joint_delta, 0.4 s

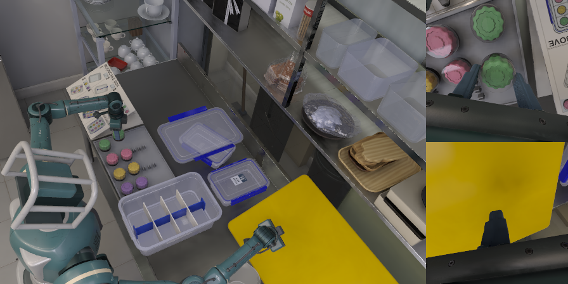R joints 82 27 -70 41 76 -55 16, 758 -276 153, 62 17 -76, 0 97 22, 0. L joints 81 82 -84 90 88 -86 -22, 413 516 92, 2 0 -100, 49 87 1, 56. Torso joints 401. Base. Camera 55 -693 1508, 40 52 -76, 86 -49 11

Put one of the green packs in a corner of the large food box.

L559457565540511372608492 B500500500
